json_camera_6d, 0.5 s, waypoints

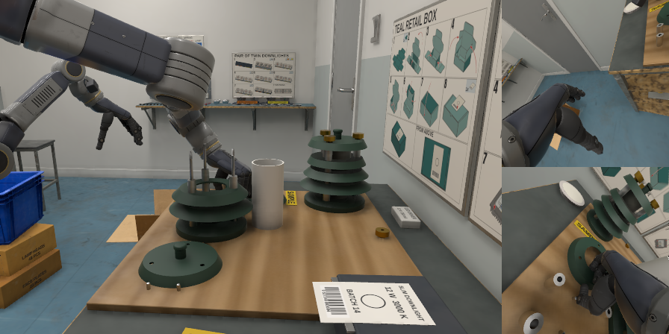R -36 90 919, 0 99 14, 100 1 -7, 7, tips 17 31 105, 18 62 107, 6 44 67, -10 42 60, -22 41 54. L -383 -69 1098, 0 97 24, -79 15 -60, 96, tips 15 12 123, 21 -106 124, 4 -106 125, -13 -107 122, -28 -104 102. Base. Camera 321, 0 -97 -25
{"right": {"position": [-0.036, 0.090, 0.919], "rotation": [0.073, -0.141, 0.987, 0.997, 0.008, -0.073], "gripper": 0.007, "thumb": [0.017, 0.031, 0.105], "index": [0.018, 0.062, 0.107], "middle": [0.006, 0.044, 0.067], "ring": [-0.010, 0.042, 0.060], "little": [-0.022, 0.041, 0.054]}, "left": {"position": [-0.383, -0.069, 1.098], "rotation": [0.619, 0.192, -0.762, -0.786, 0.151, -0.600], "gripper": 0.096, "thumb": [0.015, 0.012, 0.123], "index": [0.021, -0.106, 0.124], "middle": [0.004, -0.106, 0.125], "ring": [-0.013, -0.107, 0.122], "little": [-0.028, -0.104, 0.102]}, "base": [0.000, 0.000, 0.000]}

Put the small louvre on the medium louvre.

{"right": {"position": [-0.036, 0.072, 0.914], "rotation": [0.074, -0.141, 0.987, 0.997, 0.006, -0.074], "gripper": 0.001, "thumb": [0.018, 0.036, 0.105], "index": [0.019, 0.057, 0.106], "middle": [0.006, 0.044, 0.067], "ring": [-0.010, 0.042, 0.059], "little": [-0.021, 0.041, 0.053]}, "left": {"position": [-0.383, -0.069, 1.097], "rotation": [0.619, 0.192, -0.762, -0.786, 0.152, -0.600], "gripper": 0.096, "thumb": [0.015, 0.012, 0.123], "index": [0.021, -0.106, 0.124], "middle": [0.004, -0.106, 0.125], "ring": [-0.013, -0.107, 0.122], "little": [-0.028, -0.104, 0.102]}, "base": [0.000, 0.000, 0.001]}
